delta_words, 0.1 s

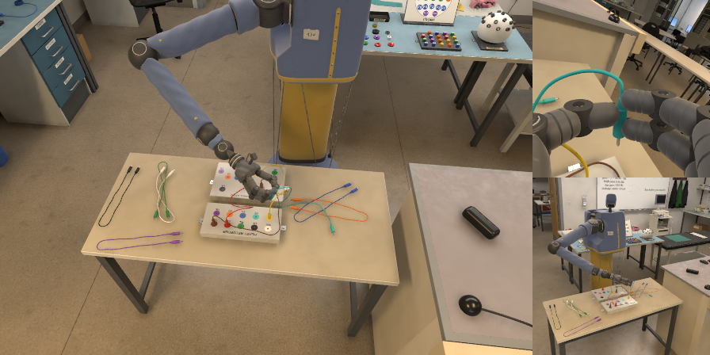R 24 1036 788, 72 22 -66, -59 -30 -75, 1, tips 0 -13 160, 15 9 161, -15 12 161. Base. Camera 1249, 0 77 64, 100 0 0

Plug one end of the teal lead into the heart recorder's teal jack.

R left 46 down 44 away 14 tipaway 6 cw 12 tipright 12 close 1t500525480i500479485m500477485 B500500500
